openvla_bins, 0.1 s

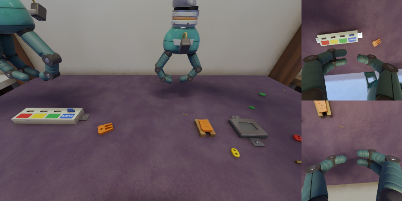R 77 -58 359, 0 81 59, -100 -4 5, 22, tips 0 -20 129, 12 19 130, -12 19 130. L -235 -44 243, 1 82 58, 98 10 -15, 22, tips 0 20 129, 12 -19 130, -12 -19 130. Base. Head 0 36. Camera 240, 0 -81 -59

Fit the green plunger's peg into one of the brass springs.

147 128 125 128 135 133 45 128 128 128 128 128 128 128 128 128 128 128 128 128 128 128 44 128 128 128 128 128 128 128 128 128 128 128 128 128 128
